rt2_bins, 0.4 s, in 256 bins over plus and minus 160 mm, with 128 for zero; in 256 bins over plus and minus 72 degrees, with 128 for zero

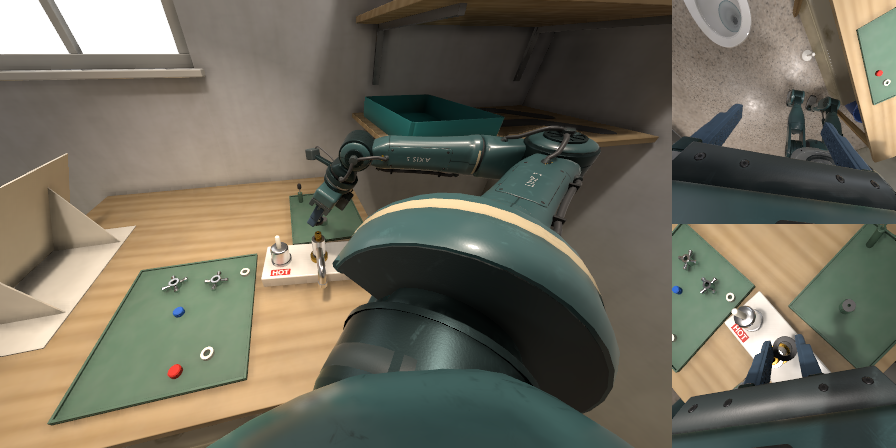R 342 -451 975, 47 5 -88, 11 -99 1, 31. L 307 281 1163, 0 0 -100, 0 -100 0, 110. Base. Head -61 38. Camera 72 -75 1310, 39 -69 -61, -87 -49 0

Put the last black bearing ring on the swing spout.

0 118 142 126 128 128 135 255 128 128 128 128 128 128 0 128 128 128 128 128
